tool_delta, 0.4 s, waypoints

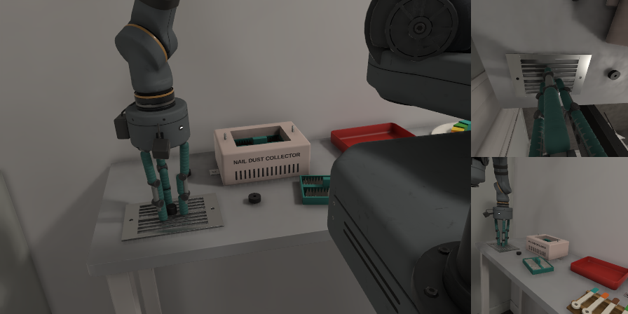R -139 397 608, 0 100 0, 58 0 81, 30. Camera 417, -2 44 90, 100 5 0

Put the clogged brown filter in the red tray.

R500504473500500501516
